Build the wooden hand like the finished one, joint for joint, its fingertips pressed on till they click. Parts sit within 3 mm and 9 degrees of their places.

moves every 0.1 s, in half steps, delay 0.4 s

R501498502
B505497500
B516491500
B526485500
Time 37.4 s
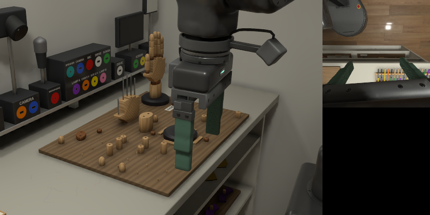C521 R517567386500600500458500409110e589477436

B530483500
R498500504 B523487500
B510495500
hold
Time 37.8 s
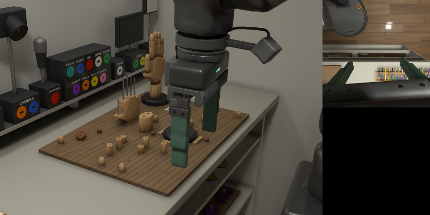C521 R514567392500600500459500409110e585477442

hold
hold
hold
hold
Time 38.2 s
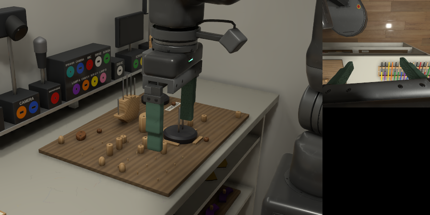C521 R509567398500600500458500409110e581477447

hold
R502496503500500500460
R502484509500500500460
R499476518500498500460
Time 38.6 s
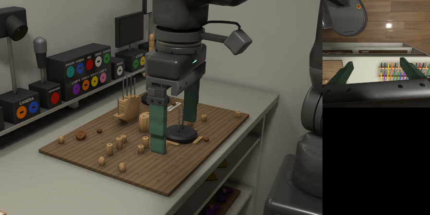C521 R509567397500600500458500409110e581477447

R497482542500490500460
R494496568500484500475
R493514586500478500500
R493526596500474500500
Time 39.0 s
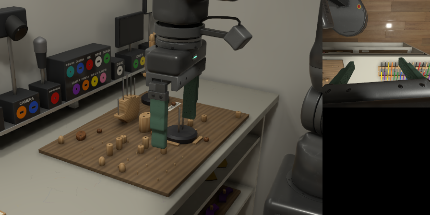C521 R509564399500600500459500409083e582477448

R492532599500474500500
R491532600500474500500
R491532600501474502500
R492532599501474502500
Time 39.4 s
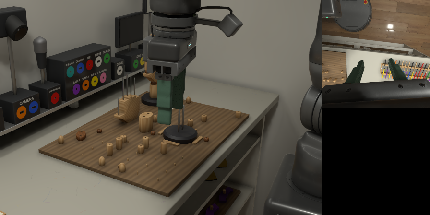C521 R507567417501600500474500403058e585476455

R494530600501474502500
R491530600503474500500
R491532600503474500500
R492534599500474500500
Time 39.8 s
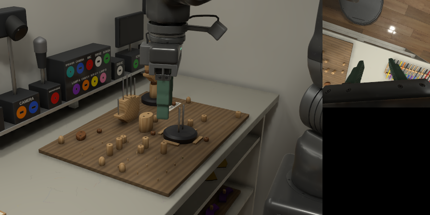C521 R505574439500600499494499400058e586475459

R492532599500474500500
R489532598503474500500
R489532598503474500500
R489532598501474502500
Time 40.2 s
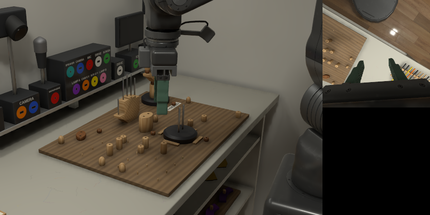C521 R503581461500600499515499401058e583475461

R491532600501474502500
R491532600502474499500
R489532598502474499500
R491532597503474500500
